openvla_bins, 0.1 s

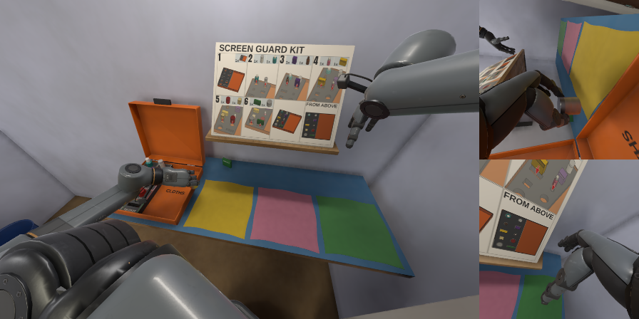R 328 -75 461, 0 74 67, 57 -55 61, 96, tips 17 -13 122, 29 106 123, 6 107 125, -18 107 121. L -200 86 678, 26 7 96, -97 -2 26, 19, tips 17 -21 123, 25 -68 125, 6 -45 64, -13 -42 57. Base. Head 35 42. Camera 629, 0 -74 -67

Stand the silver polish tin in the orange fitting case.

128 128 128 128 128 128 255 128 128 128 128 128 128 128 128 128 128 128 128 116 131 123 126 125 126 10 128 128 128 128 128 128 128 128 128 128 128 128 128 128 128 128 128
